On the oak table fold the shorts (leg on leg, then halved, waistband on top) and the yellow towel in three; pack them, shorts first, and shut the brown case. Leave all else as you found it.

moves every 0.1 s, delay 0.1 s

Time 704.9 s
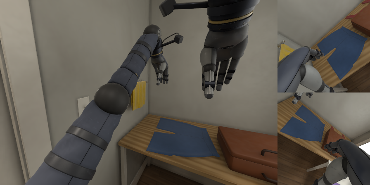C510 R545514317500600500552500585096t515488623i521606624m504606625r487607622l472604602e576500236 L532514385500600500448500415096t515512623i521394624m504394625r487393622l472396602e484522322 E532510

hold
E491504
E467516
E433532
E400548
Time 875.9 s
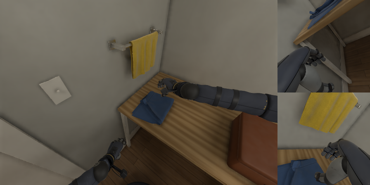C544 R535613368475591532485464592047t515516624i521578625m504578625r488579622l472581609e618565286 L474689308508597524472525407062t515492624i521415625m504415625r487414622l472412609e405629221 E506543

R495498499496501509500
R495498498496501510500i500499500r500499500l500499500
R494498498495501510500
R495498498495501511500
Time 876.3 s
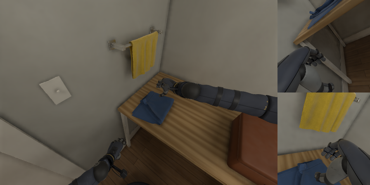C544 R533612367463589527491468594047t515516624i521578625m504578625r488578622l472580609e619566285 L474689308508597524472525407062t515492624i521415625m504415625r487414622l472412609e405629221 E506543

R494498498495501511500
R494499499495502511500
R494499499495502512500
R493499498494502512500
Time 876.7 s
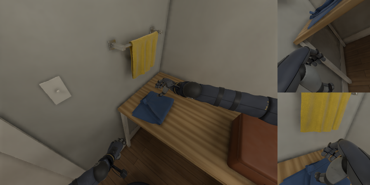C544 R529611366449583521498474597046t515516624i521577625m504578625r488578622l472580609e619568284 L474689308508597524472525407062t515492624i521415625m504415625r487414622l472412609e405629221 E506543

R494499498494502512500
R493499499494502513500m500499500
R494500499493502513500
R494500499493502513500
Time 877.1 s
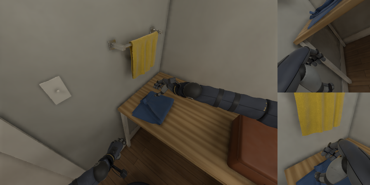C544 R526610365435574516505484599046t515516624i521577625m504577625r488578622l472580609e619571284 L474689308508597524472525407062t515492624i521415625m504415625r487414622l472412609e405629221 E506543

R494499499493502513500
R493500499492502514500
R493500499492502514500
R493501499492502514500
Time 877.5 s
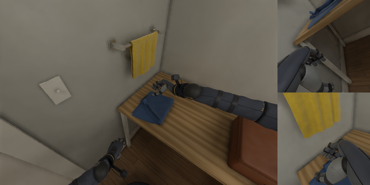C544 R523610364422562510510497599046t515516624i521577625m504577625r488578622l472580609e619574283 L474689308508597524472525407062t515492624i521415625m504415625r487414622l472412609e405629221 E506543

R493500499492502514500e499504500
R493500499492503514500e498504501
R493501499491503514500e498507500
R493501499491503515500e498508500
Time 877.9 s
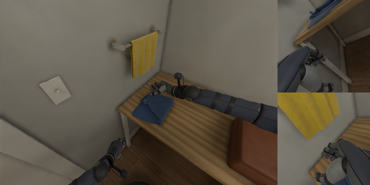C544 R519609364411545506513511599046t515516624i521577625m504577625r488578622l472580609e618576283 L474689308508597524472525407062t515492624i521415625m504415625r487414622l472412609e405629221 E506543

R493500500491503515500e498507500
R493501499490502515500e497507501
R493501499490502515500e497507501
R493502500491503515500t500501500r500499500l500499500e496507502
